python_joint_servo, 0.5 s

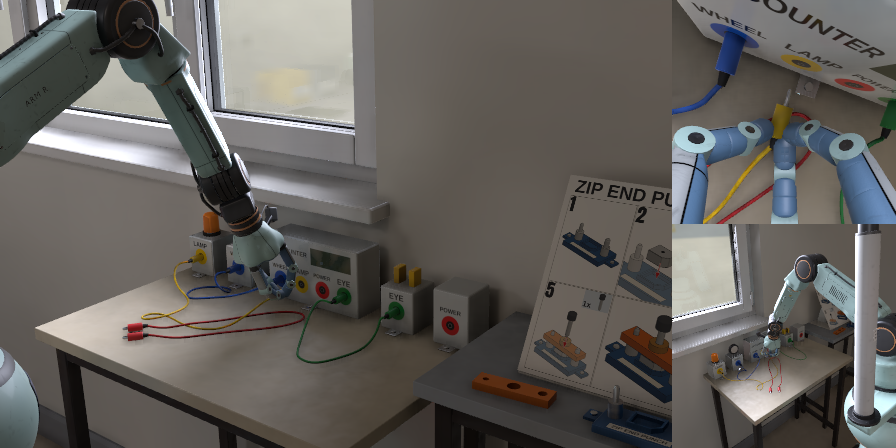R joints -8 49 94 135 -12 -36, 607 52 47, 38 -8 -92, -8 -100 5, 3, tips 0 -18 144, 6 3 145, -3 3 142. Torso joints 286. Base. Camera -389 -1087 653, 68 67 -30, 70 -72 -3
arm.servo_j([-0.132, 0.859, 1.633, 2.361, -0.206, -0.628])
arm.gripper.move(0.003)
arm.move_thumb(0.000, -0.018, 0.144)
arm.move_index(0.006, 0.003, 0.145)
arm.move_middle(-0.003, 0.003, 0.142)
torso.move(0.286)
base.move(0.000, 0.000, 0.000)

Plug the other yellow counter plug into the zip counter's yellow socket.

arm.servo_j([-0.129, 0.869, 1.609, 2.399, -0.211, -0.660])
arm.gripper.move(0.017)
arm.move_thumb(0.000, 0.002, 0.133)
arm.move_index(-0.022, -0.013, 0.121)
arm.move_middle(0.019, -0.010, 0.123)
